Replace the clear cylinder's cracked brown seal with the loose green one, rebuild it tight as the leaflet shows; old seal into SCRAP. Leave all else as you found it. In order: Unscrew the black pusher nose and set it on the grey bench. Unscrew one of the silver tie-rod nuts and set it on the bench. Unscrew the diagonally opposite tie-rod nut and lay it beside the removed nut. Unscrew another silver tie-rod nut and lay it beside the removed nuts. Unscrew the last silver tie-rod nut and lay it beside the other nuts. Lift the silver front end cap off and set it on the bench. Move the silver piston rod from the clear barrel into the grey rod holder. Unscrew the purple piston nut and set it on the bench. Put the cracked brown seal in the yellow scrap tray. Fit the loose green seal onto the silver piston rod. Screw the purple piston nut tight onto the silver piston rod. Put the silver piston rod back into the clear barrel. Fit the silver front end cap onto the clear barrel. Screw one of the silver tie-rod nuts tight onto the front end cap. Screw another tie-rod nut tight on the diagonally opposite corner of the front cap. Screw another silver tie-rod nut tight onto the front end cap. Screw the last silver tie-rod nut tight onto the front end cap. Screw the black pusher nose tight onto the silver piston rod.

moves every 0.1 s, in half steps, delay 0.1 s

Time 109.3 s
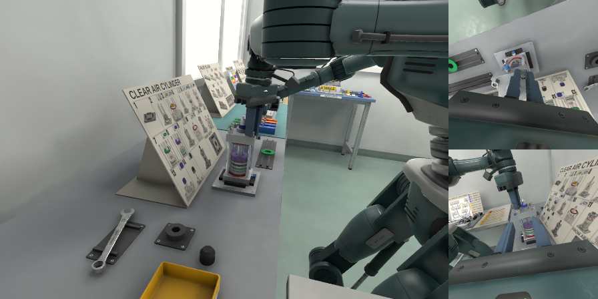C521 R533541463468500405405500532034e619509514 L526549412500600501431500428012e525491336

hold
L500500500500452500500
L500500500500404500500
L500500500500388500500
L500500500502386499500
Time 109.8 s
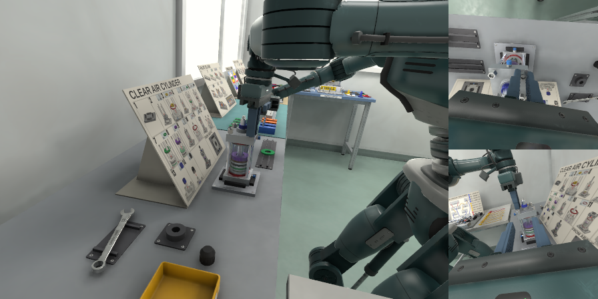C521 R533541463468500405405500532034e619509514 L526549412500600500491500400012e525492336

L501498502503386501500
L501498502503386501500
L501498502503388501500e500498500
L501498502502388499500
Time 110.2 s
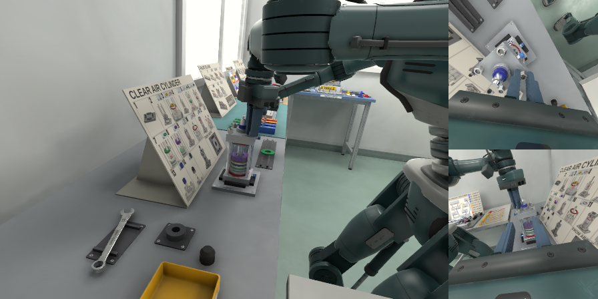C521 R533541463468500405405500532034e619508514 L526549412500600500562500422012e525492336

L501500502503388501500
L501500502503386501500
L501500502503386501500
L501500502503388501500
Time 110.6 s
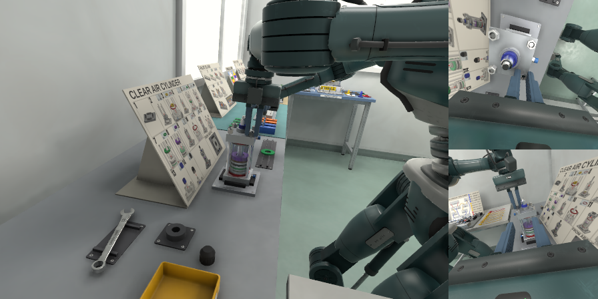C521 R533541463468500405405500532034e619508514 L526549412500600500600500497012e525493337

L501500502503388501500
L501500502503386501500
L501500502503386501500
L501500502503386501500
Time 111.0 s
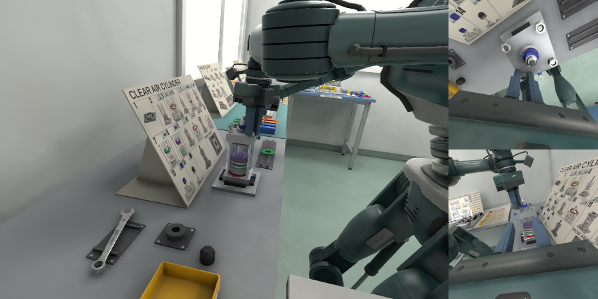C521 R533541463468500405405500532034e619508514 L526549412500600500559500581012e525495337

L500500500503386501500
L500500500503388501500
L501500502502388499500
L501500502502388499500
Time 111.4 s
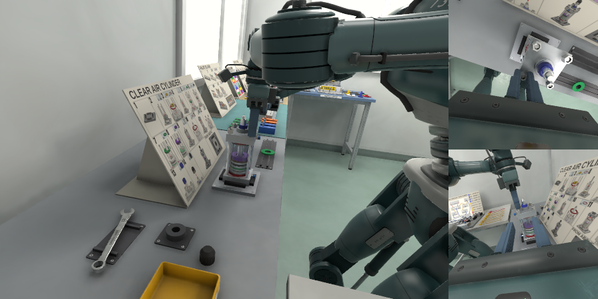C521 R533541463468500405405500532034e619508514 L526549412500600500477500597012e526497336

L501500502502386499500
L501500502503386501500
L500500500503386501500
L500500500502396499510
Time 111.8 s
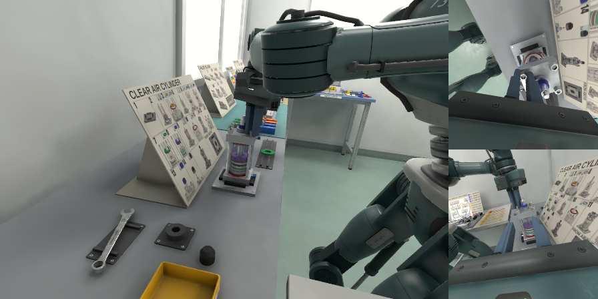C521 R533541463468500405405500532034e619508514 L526549412500600500416500554012e526500337

L501500502502436499509
L500500500500478500500
L500500500500496500500
L500500500500508500500
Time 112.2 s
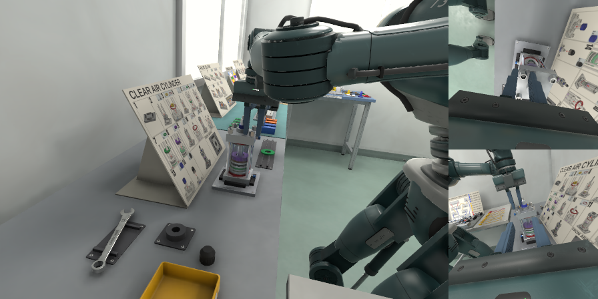C521 R533541463468500405405500532034e619508514 L526549412500600500404500528021e526501337

L500500500500548500500
L500500500500592500500
L499500498500612500500
L499500498498614501500
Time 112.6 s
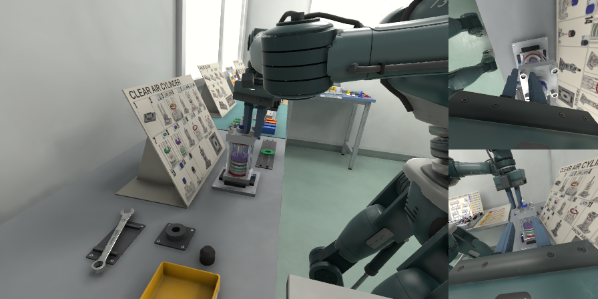C521 R533541463468500405405500532034e619508514 L526549412500600500435500576021e526499336

L500500500498614501500
L501500502497614499500
L500498500497614499500
L500500500500614500500
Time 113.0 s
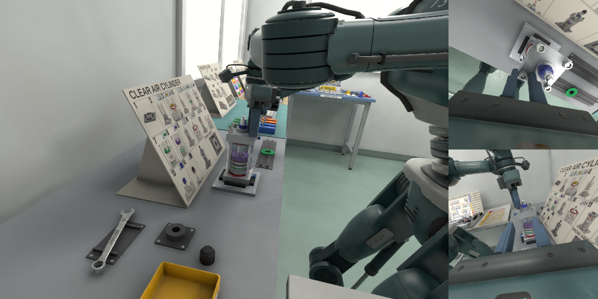C521 R533541463468500405405500532034e619508514 L526549412500600500528500596021e526496337

L500500500500612500500
L500500500500614500500
L500500500498614501500
L500500500498614501500
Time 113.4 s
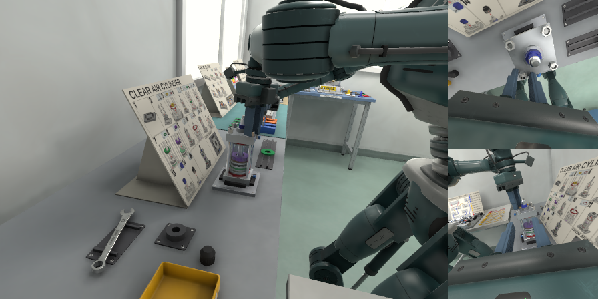C521 R533541463468500405405500532034e619508514 L526549412499600500591501541021e525494336

L500500500499614498500
L500500500497614499500
L498500501498614501500
L500500500500614500500
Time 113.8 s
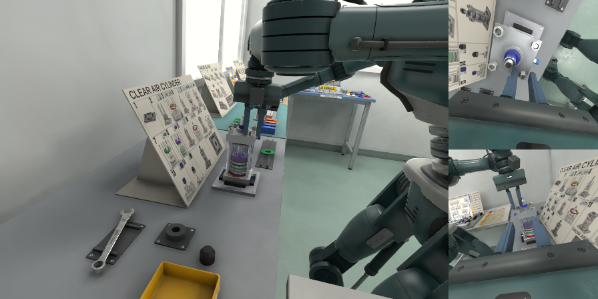C521 R533541463468500405405500532034e619508514 L526549412500600500590500457021e525492337

L500500500499614498500
L500500500497614499500
L500500500498614501500
L500498500500614500500
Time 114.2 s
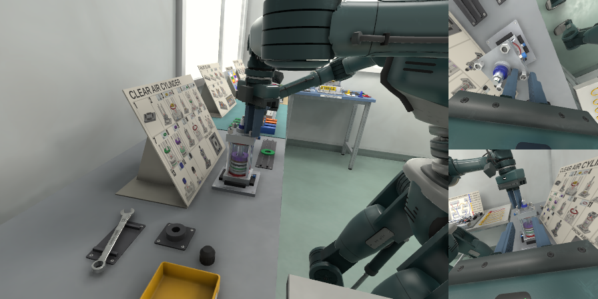C521 R533541463468500405405500532034e619508514 L526549412500600500535500406021e525491336

L500498500498614501500
L500500500498614501500
L500502500497614499500
L500500500497606499479
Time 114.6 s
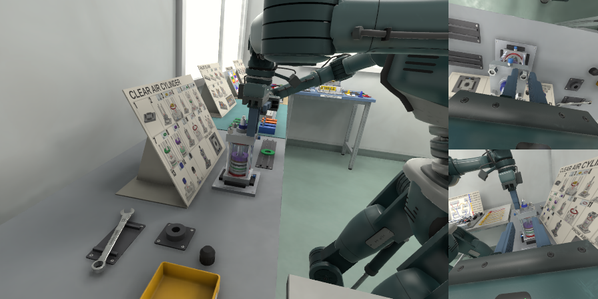C521 R533541463468500405405500532034e619508514 L526549412500600500442500419021e525490336

L500500500500564500500
L500500500500522500500
hold
L500500500500492500500
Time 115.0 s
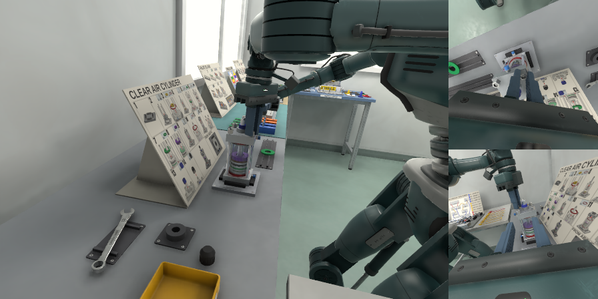C521 R533541463468500405405500532034e619508514 L526549412500600500427500431012e525490336

L500500500500450500500
L500500500500408500500
L500500500502390499500
L500500500503386501500
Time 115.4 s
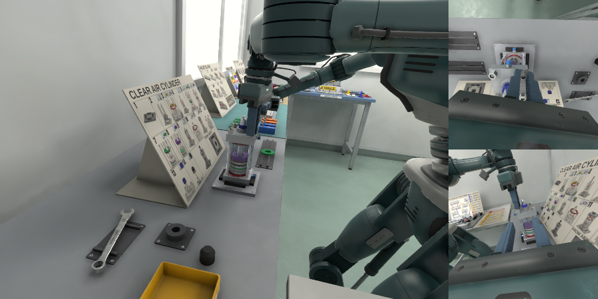C521 R533541463468500405405500532034e619508514 L526549412500600500477500403012e525490337

L500500500503386501500
L500500500502386499500
L501500502502386499500
L501500502503386501500
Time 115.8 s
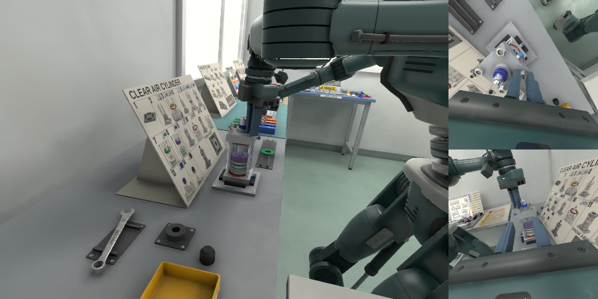C521 R533541463468500405405500532034e619508514 L526549412500600500560500420012e525491337

L501500502503386501500
L501500502503386501500
L501500502503386501500
L501500502503386501500
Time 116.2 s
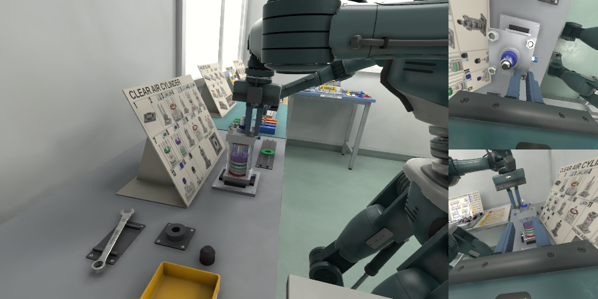C521 R533541463468500405405500532034e619508514 L526549412500600500600500505012e525493337

L501500502503388501500
L501500502503386501500
L499500503503384501500
L498500501503386501500
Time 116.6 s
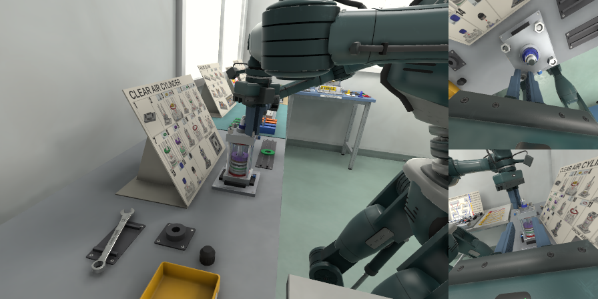C521 R533541463468500405405500532034e619508514 L526549412500600500568500573012e525494337

L498500501503386501500
L500500500503386501500
L500500500501386502500
L500500500500386500500
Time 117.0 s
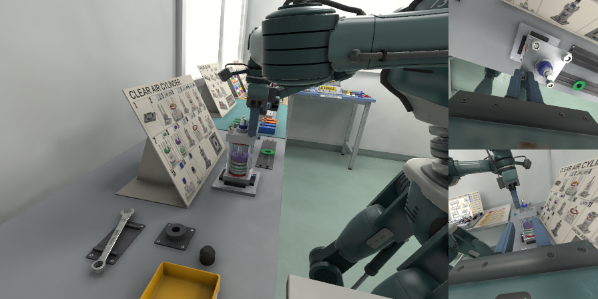C521 R533541463468500405405500532034e619508514 L526549412500600500488500599012e526496336

L500500500502386499500
L500500500503386501500
L500500500503386501500
L500500500502394499500
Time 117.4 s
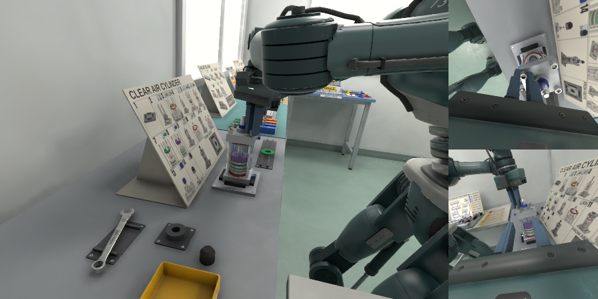C521 R533541463468500405405500532034e619508514 L526549412500600500411500546012e526499337

L500500500502434499500
L500500500500478500500
hold
hold
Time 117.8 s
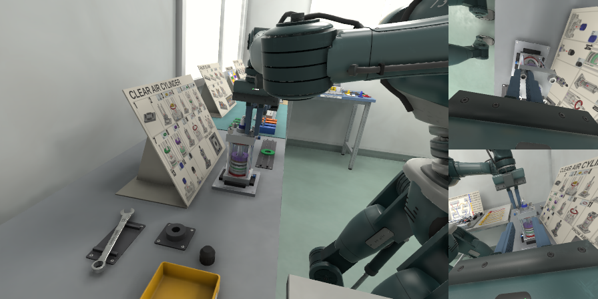C521 R533541463468500405405500532034e619508514 L526549412500600500404500528012e526500337

L500500500500500500510
L500500500500500500509
hold
hold
L500500500500526500500
